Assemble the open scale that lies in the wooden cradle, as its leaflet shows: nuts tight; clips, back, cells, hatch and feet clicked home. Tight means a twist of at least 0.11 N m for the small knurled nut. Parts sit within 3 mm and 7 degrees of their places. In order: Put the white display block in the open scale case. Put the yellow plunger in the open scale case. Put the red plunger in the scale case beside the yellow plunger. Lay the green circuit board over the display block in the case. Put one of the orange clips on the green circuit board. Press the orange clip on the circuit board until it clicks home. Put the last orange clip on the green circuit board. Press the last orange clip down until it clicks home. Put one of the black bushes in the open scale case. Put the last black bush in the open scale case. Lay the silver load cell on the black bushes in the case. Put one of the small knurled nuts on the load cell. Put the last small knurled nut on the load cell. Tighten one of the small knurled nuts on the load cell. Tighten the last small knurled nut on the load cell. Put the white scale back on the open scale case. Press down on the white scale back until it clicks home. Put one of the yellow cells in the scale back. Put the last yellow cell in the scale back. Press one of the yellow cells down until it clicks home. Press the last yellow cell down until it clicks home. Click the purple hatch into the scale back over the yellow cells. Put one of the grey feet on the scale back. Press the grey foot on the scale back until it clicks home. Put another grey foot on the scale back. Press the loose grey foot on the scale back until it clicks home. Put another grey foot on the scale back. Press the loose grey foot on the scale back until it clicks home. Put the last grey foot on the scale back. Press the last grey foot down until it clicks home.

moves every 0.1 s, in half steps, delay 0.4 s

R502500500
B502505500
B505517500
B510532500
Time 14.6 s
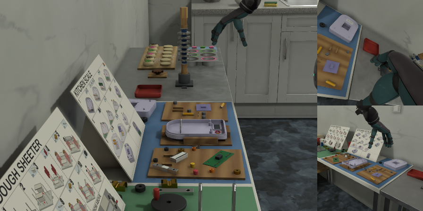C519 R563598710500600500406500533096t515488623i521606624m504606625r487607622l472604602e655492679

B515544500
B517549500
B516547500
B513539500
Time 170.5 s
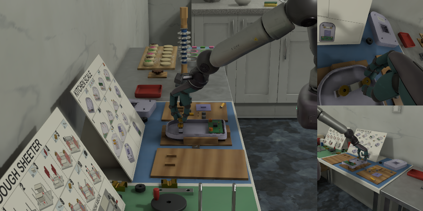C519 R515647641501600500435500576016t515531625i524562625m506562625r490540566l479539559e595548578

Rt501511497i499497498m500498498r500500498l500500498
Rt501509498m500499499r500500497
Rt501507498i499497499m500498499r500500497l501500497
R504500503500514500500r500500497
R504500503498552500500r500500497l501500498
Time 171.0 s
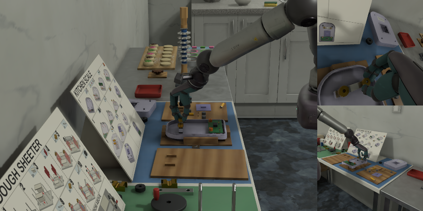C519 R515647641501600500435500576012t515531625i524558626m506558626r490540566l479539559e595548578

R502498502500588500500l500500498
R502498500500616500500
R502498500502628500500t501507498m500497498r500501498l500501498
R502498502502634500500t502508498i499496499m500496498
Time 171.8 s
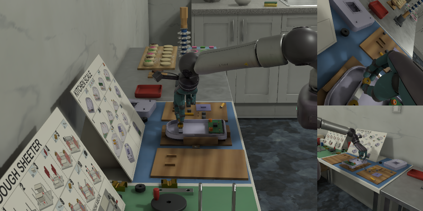C519 R515647641500600499498501600011t514533624i524558625m506559625r490541559l479540554e592571566

R504498503498636500500
R504500503496636499500e420468619
R504500503496636499500e435432629
R502498502496638499500e452406638
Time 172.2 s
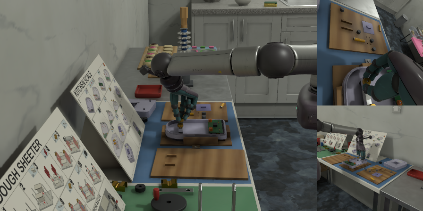C519 R515647641499600500570501572011t514533624i524558625m507559625r490542557l478541552e577582575

R502496502496638499500e469406631
R500496502498638502500t504509497i500498499r499501499l500501499e487408617
R502496500498638502500e502418589
R502496500498638502500
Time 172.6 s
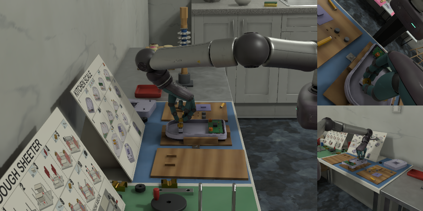C519 R515647641499600501600501501010t514532624i523557625m507559625r490542556l478541551e564579593

R502496500498638502500
R500496502498638502500
R502496502498638502500
R502496502500638502500
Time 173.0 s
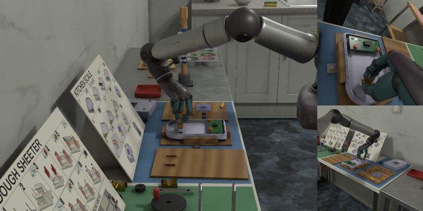C519 R515647641500600501572501430010t515533624i524557625m507559625r490543556l478542551e561564611

R502496502500638502500
R502496502500638502500
R502496502499638504500e565452437
R504496503502640502500
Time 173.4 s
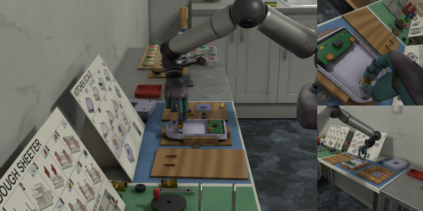C519 R515647641501600501501501400010t515533624i524557625m507559625r489543555l478542551e565555614

R504496503502640502500
R505498505502640502500e581480412
R505498505502634502500e578498405
R505496505502614502500
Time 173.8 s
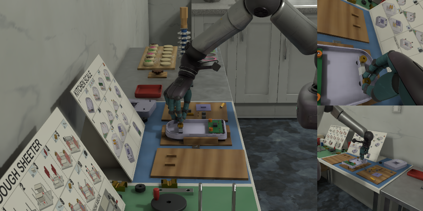C519 R515647641501600500430501429010t516533624i524557625m507559625r489543555l478542551e573546607

R504496503502594502500e552506439
R504496503502578502500t501507498m499494497
R504496503502566502500
R502496502502544502500
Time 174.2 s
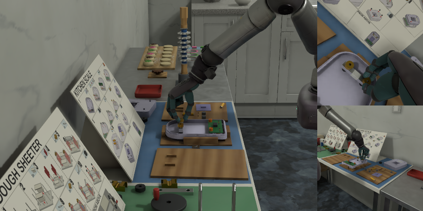C519 R515647641502600499400502498010t516533624i524558625m507559625r489543555l478542551e586542593

R502496502502524502500
hold
Rt501506499m500496499
Rt501504499i499497499m500497499r500500501l501499501
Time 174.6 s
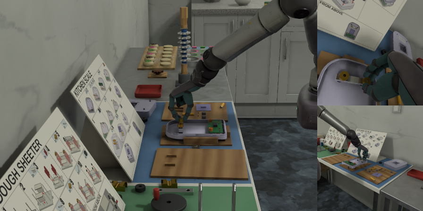C519 R515647641501600499409501542010t516534624i524558625m506558625r489543555l478542551e593543584

hold
Rt500502499i500499499m500499499l500500501
Rt500501500i500501500m500500499r500500499l500501499
R502496502t500498500i500503500m500502500
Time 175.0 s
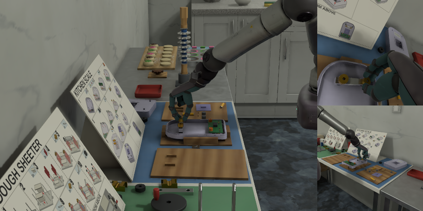C519 R515647641500600500412500548010t516533624i524558625m506558625r490543556l478542551e594545581

Rt500496500i500504500m500505500
R502498500t500496500i500504500
Rt500498500i500505500m500504500r500499502l500499501
Rm500503500r500497503l501498504
Rr500498506l501498506
R502500500500486500500r500499504l500499503e496488515
R504500501500464498500r500500503l501498503e487480532
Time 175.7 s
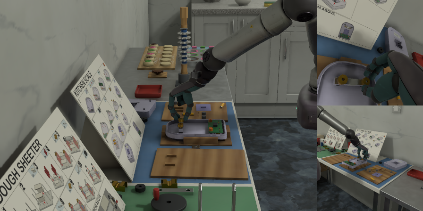C519 R515646641500600500412500548018t515529624i524562625m506563625r490543555l478542550e594545581

R504498503500446500500r500500502l501498503
R502496502500434500500r500500502l501499503e471486542
R500496502500416502500r500500502
R500498502500394502500r500500502
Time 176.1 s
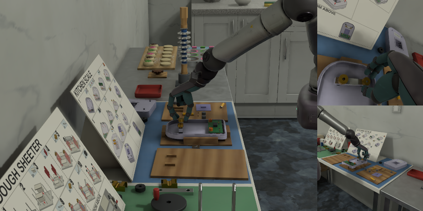C519 R515647641500600500411500546022t515528624i524565625m506565625r490540561l478540556e594545582

R500498502500378502500r500500502l500501501e429510574
R500496502500368502500
R502496500498364500500r500500501
R504498503498364500500e425536577
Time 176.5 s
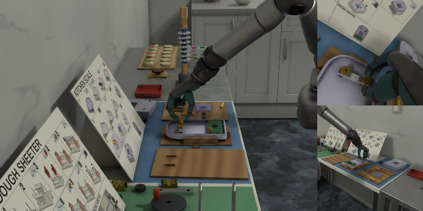C519 R515647641502600500401501512022t515528624i524566625m506565625r490540564l479539559e590542589

R506500503498364500500
R506500503498364500500
R506498503498364498500
R506498503500364498500
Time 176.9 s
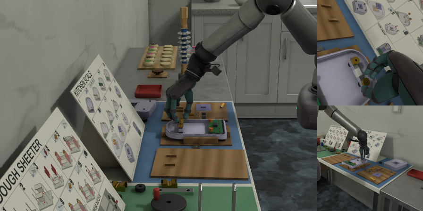C519 R514646641500600501417501444022t515528624i524566625m506565625r490540566l479539559e578544602

R506498503500364498500
R504500503500364498500e465560506
R504500503500364498500
R502500502500366498500
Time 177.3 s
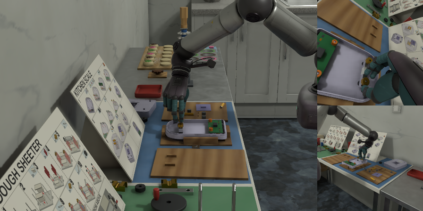C519 R514646641499600501482501402022t515528624i524566625m506565625r490540566l479539560e568551612

R502498502500366498500
R502498500500366498500
R502498500500366500500e515522433
R502498500500366500500
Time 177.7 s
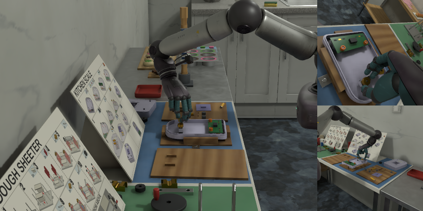C519 R515647641499600501557501418022t515528624i524566625m506565625r490540566l479539560e562560614

R502498500500364500500e544506404
R502498500500364498500e559520382
R502498500502364498500e575542360
R502498500502364500500e588560354
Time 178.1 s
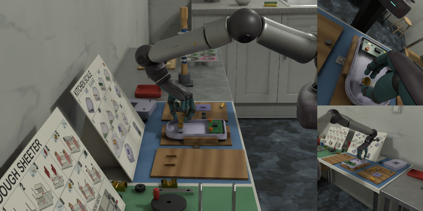C519 R515647641499600500598501481022t515528624i524566625m506565625r490540566l479539560e562564607

R502496500502364502500e599558364
R502494502502364502500e603542385
R502492502502364502500
R501492504502364502500
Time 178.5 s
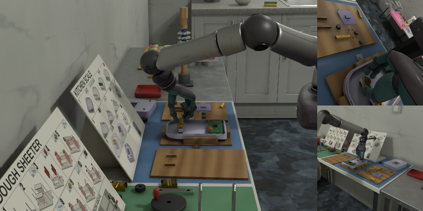C519 R515647641500600499583501556022t515528624i524566625m506565625r490540566l479539560e570567589

R503494505501364504500
R504498503501366504500
R506498501503396505500
R504496501503440505500
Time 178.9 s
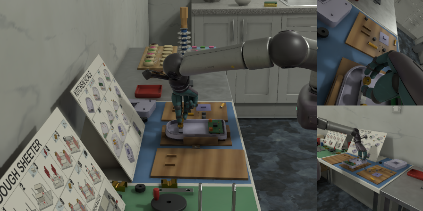C519 R515647641501600498519502598022t515528624i524566625m506565625r490540566l479539560e586573570

R504496501
hold
hold
hold
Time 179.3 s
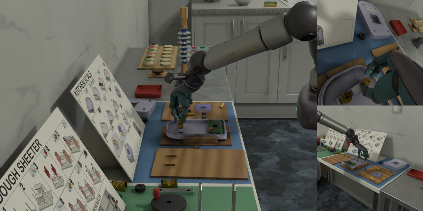C519 R515647641502600499447502585022t515528624i524566625m506565625r490540566l479539560e595553574

Rt500504500i499496500m500496500
hold
Rt500504500i500496500
Rt500504500i500496500m500496500
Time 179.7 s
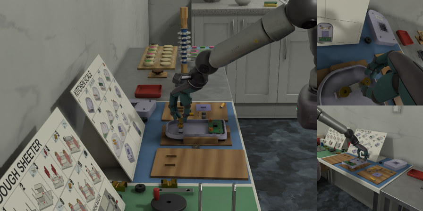C519 R515647641501600500438500579022t515528624i524566625m506565625r490540566l479539560e596549577

Rt500499500i500496500
Ri500496500m500496500
Ri500501500m500496500
Ri500501500m500496500
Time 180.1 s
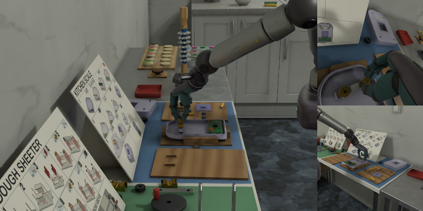C519 R515646641500600500438500579015t515531624i524561625m506562625r490540566l479539560e596549577

R504500501t500504499i500498499m500500499
Rt500508498i499495499m500498498r500501498l500500498
Rt500505499i499497499m500499499r500500497
Rt500504499r500500497l501500497
R504500503500512500500t500505499i500497499m500498499r500500497
R504500503498552500500t500506499i500496499m500497499r500500497l501501498
R502500502498592500500r500500497l500500498
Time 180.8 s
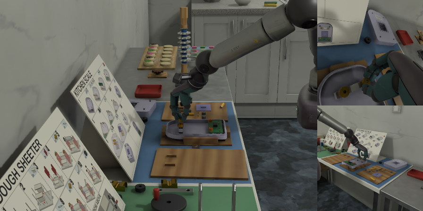C519 R515647641500600500438500579011t515532624i524558625m506558625r490540565l478540558e596549577

R502500500500620500500t501507498i499496499l500500498
R502500500502630500500t502508498m500496499r500501497l500500498
R502500500502634500500t503509498m500496498l500501498
R502500500502636498500m500495498r500501498l500501498
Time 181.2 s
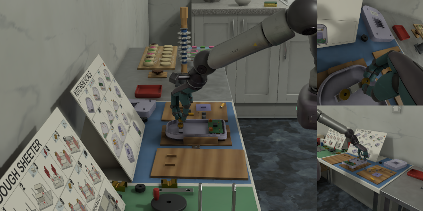C519 R515647641501600499451501587011t515532624i524558625m506558625r490540561l479540556e595552574

R502500502500638498500i499496499r500501498l500501498
R502500502500638498500t503507498
R504500503500636500500
R504500503498636500500r499502499
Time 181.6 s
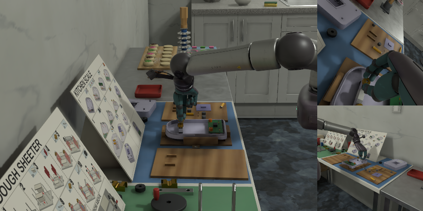C519 R515646641499600499522501597009t514533624i524557625m506558625r490541558l478541553e588575568

R504500503498636500500e427466616
R502500502498636500500e441428630
R502498502498636500500e456406637
R502498502498636500500e474408627
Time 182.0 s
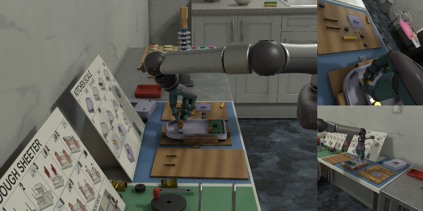C519 R515647641499600500585501553009t515533624i524557625m506558625r490542556l478541551e572582580

R502498502498636500500
R502498502498638500500e499442569
R502500502498638502500
R502500502498638502500
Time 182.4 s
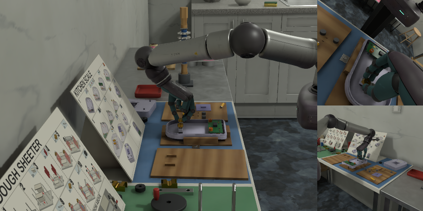C519 R515647641499600501598501478009t514533624i524556625m506558625r490543556l478541551e562573599

R502500502498638502500
R502500502498638502500t504508498
R502500502498638502500
R502500502500638500500
